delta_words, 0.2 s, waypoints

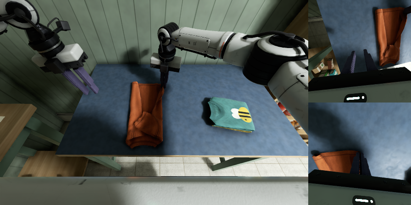R 51 459 443, 0 100 2, 96 1 -27, 3. L -247 347 307, 18 98 0, 98 -18 -1, 31. Base. Head 0 54. Camera 479, 0 81 58, 100 0 0

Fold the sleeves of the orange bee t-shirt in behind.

R left 4 up 17 away 4 tipaway 3 ccw 5 tipright 1 open 2 L left 1 up 1 near 1 tipleft 1 B499500500
